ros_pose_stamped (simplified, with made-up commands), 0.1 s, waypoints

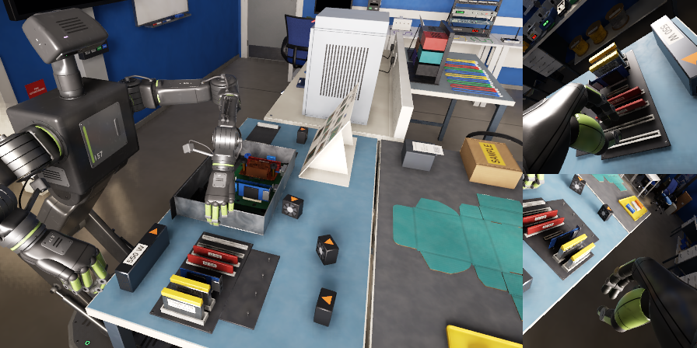R 351 -402 192, 1 -1 -100, 97 26 1, 18, tips 16 30 124, 24 63 125, 6 63 126, -10 40 66, -22 39 59. L 462 -53 107, -1 1 -100, -22 98 1, 13, tips 15 -33 125, 24 -61 125, 6 -61 125, -10 -40 65, -21 -39 59. Base. Camera 789 -716 745, -24 80 -56, 95 30 3
right_pose: {position: {x: 0.3515, y: -0.4023, z: 0.1920}, orientation: {x: 0.608, y: 0.794, z: 0.001, w: 0.006}}
right_gripper: {position: 0.0181}
right_thumb: {thumb_x: 0.0156, thumb_y: 0.0302, thumb_z: 0.1242}
right_index: {index_x: 0.0235, index_y: 0.0634, index_z: 0.1250}
right_middle: {middle_x: 0.0062, middle_y: 0.0632, middle_z: 0.1257}
right_ring: {ring_x: -0.0097, ring_y: 0.0403, ring_z: 0.0658}
right_little: {little_x: -0.0217, little_y: 0.0395, little_z: 0.0591}
left_pose: {position: {x: 0.4623, y: -0.0529, z: 0.1067}, orientation: {x: 0.111, y: -0.994, z: -0.004, w: 0.003}}
left_gripper: {position: 0.0132}
left_thumb: {thumb_x: 0.0151, thumb_y: -0.0330, thumb_z: 0.1247}
left_index: {index_x: 0.0236, index_y: -0.0611, index_z: 0.1254}
left_middle: {middle_x: 0.0061, middle_y: -0.0612, middle_z: 0.1254}
left_ring: {ring_x: -0.0097, ring_y: -0.0400, ring_z: 0.0654}
left_little: {little_x: -0.0214, little_y: -0.0391, little_z: 0.0590}
base: {forward: 0.0000, left: 0.0000, turn_left: 0.000}

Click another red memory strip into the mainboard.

right_pose: {position: {x: 0.3504, y: -0.4013, z: 0.1928}, orientation: {x: 0.603, y: 0.798, z: 0.000, w: 0.006}}
right_gripper: {position: 0.0191}
right_thumb: {thumb_x: 0.0160, thumb_y: 0.0298, thumb_z: 0.1237}
right_index: {index_x: 0.0234, index_y: 0.0634, index_z: 0.1251}
right_middle: {middle_x: 0.0057, middle_y: 0.0641, middle_z: 0.1252}
right_ring: {ring_x: -0.0098, ring_y: 0.0395, ring_z: 0.0652}
right_little: {little_x: -0.0215, little_y: 0.0394, little_z: 0.0591}
left_pose: {position: {x: 0.4790, y: -0.1194, z: 0.0937}, orientation: {x: 0.029, y: -1.000, z: -0.004, w: 0.002}}
left_thumb: {thumb_x: 0.0151, thumb_y: -0.0335, thumb_z: 0.1241}
left_index: {index_x: 0.0238, index_y: -0.0605, index_z: 0.1252}
left_middle: {middle_x: 0.0061, middle_y: -0.0608, middle_z: 0.1251}
left_ring: {ring_x: -0.0097, ring_y: -0.0402, ring_z: 0.0656}
left_little: {little_x: -0.0213, little_y: -0.0393, little_z: 0.0589}
base: {forward: -0.0003, left: -0.0005, turn_left: -0.001}
